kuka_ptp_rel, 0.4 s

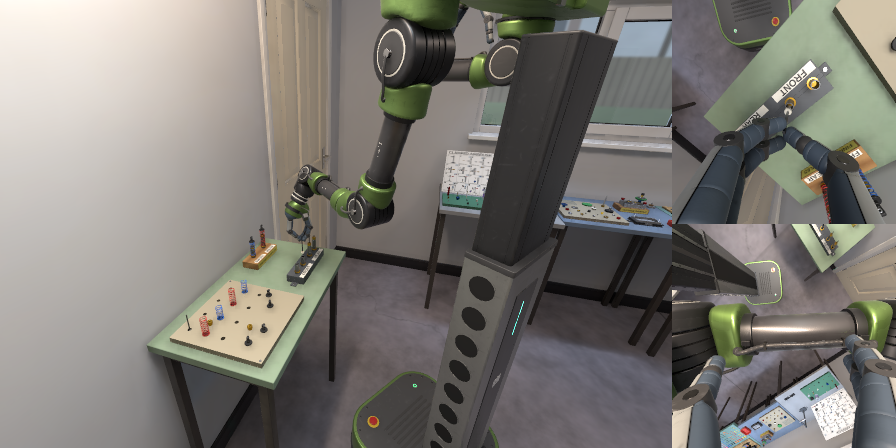R joints 3 81 130 2 110 -1, 250 -232 1642, 0 0 -100, 100 0 0, 126, tips 0 -75 146, 12 74 147, -12 74 147. L joints -7 10 85 -34 -91 -98, 536 209 975, -3 -11 -99, 24 97 -11, 0, tips 0 8 145, 12 -6 147, -12 -4 146. Torso joints 833. Base. Camera -365 775 1537, 70 -57 -43, -63 -78 2

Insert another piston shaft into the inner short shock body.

L: PTP_REL {A1 0.12, A2 -0.59, A3 -0.85, A4 0.04, A5 1.83, A6 1.07}
